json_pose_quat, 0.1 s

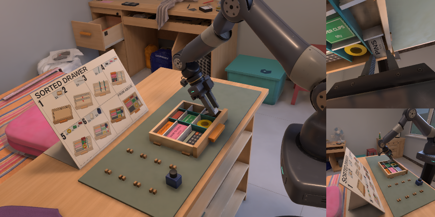R 417 -249 70, -53 16 -83, -29 -96 0, 31. Base. Camera 284 801 741, 26 -81 -53, -96 -26 -7
{"arm": {"position": [0.417, -0.249, 0.070], "rotation": [0.042, -0.947, 0.138, 0.286], "gripper": 0.031}, "base": [0.000, 0.000, 0.000]}

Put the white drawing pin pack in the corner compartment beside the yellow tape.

{"arm": {"position": [0.416, -0.248, 0.064], "rotation": [0.042, -0.948, 0.138, 0.285], "gripper": 0.026}}
